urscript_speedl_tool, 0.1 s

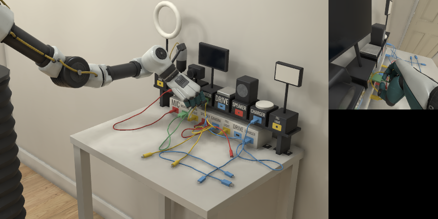R 121 717 1647, 34 89 31, 67 0 -74, 1, tips 17 33 108, 19 54 108, 7 45 63, -10 41 56, -22 42 51. Base. Camera 809, 0 41 91, 100 -1 0

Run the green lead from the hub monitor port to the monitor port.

speedl(in_tool([-0.003, 0.012, 0.011, 0.00, 0.00, 0.00]), a=5)
rq_move(255)
set_thumb([0.001, 0.015, -0.012])
set_index([0.000, 0.000, 0.000])
set_middle([0.000, 0.000, 0.000])
set_ring([-0.003, 0.012, -0.008])
set_little([0.000, 0.000, 0.000])
set_base([0.000, 0.000, 0.00])
